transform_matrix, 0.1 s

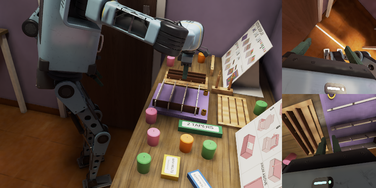R 449 -304 890, 0 0 -100, -60 -80 0, 20. L 138 196 638, 52 -16 -84, -18 -98 7, 110. Base. Camera -141 -1168 1447, 32 77 -55, 93 -37 3
right matrix: 0.802 -0.597 0.003 0.449 -0.597 -0.802 -0.001 -0.304 0.003 -0.001 -1.000 0.890; gripper: 0.020
left matrix: 0.834 -0.183 0.521 0.138 -0.116 -0.980 -0.159 0.196 0.540 0.073 -0.839 0.638; gripper: 0.110
base: 0.000 0.000 0.000

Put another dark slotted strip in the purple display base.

right matrix: 0.804 -0.595 0.005 0.480 -0.595 -0.804 -0.001 -0.268 0.005 -0.003 -1.000 0.890
left matrix: 0.834 -0.183 0.521 0.138 -0.115 -0.980 -0.160 0.196 0.540 0.073 -0.838 0.638
